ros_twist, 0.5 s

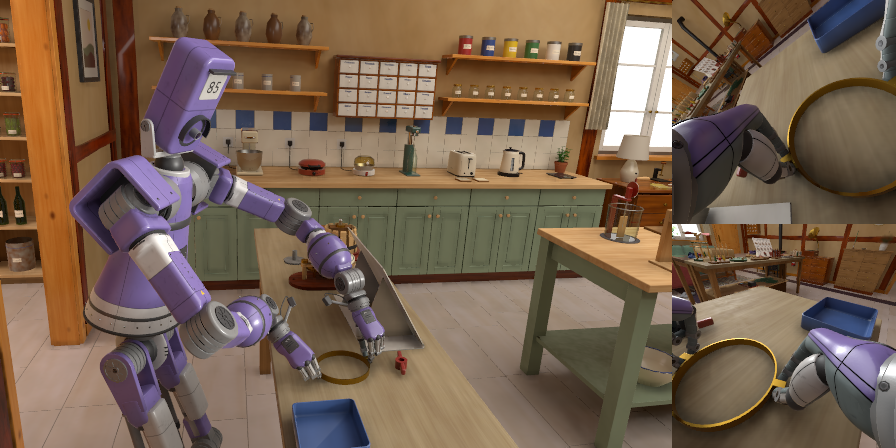R 409 -3 15, 38 33 -86, 65 -76 0, 2, tips 15 33 124, 16 57 125, 7 44 74, -10 40 66. L 541 110 16, 8 7 -99, -65 76 0, 0, tips 15 -35 125, 16 -57 126, 7 -44 72, -10 -40 63. Base. Camera 603 -1201 779, -13 95 -27, 99 14 5

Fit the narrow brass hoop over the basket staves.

right_twist: {linear: {x: -0.001, y: 0.000, z: 0.034}, angular: {x: 0.00, y: 0.00, z: 0.00}}
right_gripper: {position: 0.000}
right_thumb: {thumb_x: 0.002, thumb_y: 0.017, thumb_z: -0.005}
right_index: {index_x: 0.004, index_y: -0.016, index_z: -0.005}
right_middle: {middle_x: 0.000, middle_y: 0.000, middle_z: -0.007}
right_ring: {ring_x: 0.000, ring_y: 0.000, ring_z: -0.007}
left_twist: {linear: {x: 0.000, y: 0.000, z: 0.035}, angular: {x: 0.00, y: 0.00, z: 0.00}}
left_gripper: {position: 0.000}
left_thumb: {thumb_x: 0.000, thumb_y: 0.000, thumb_z: 0.000}
left_index: {index_x: 0.000, index_y: 0.000, index_z: 0.000}
left_middle: {middle_x: 0.000, middle_y: 0.000, middle_z: -0.008}
left_ring: {ring_x: 0.000, ring_y: 0.000, ring_z: -0.008}
cmd_vel: {linear: {x: 0.000, y: 0.000}, angular: {z: 0.000}}
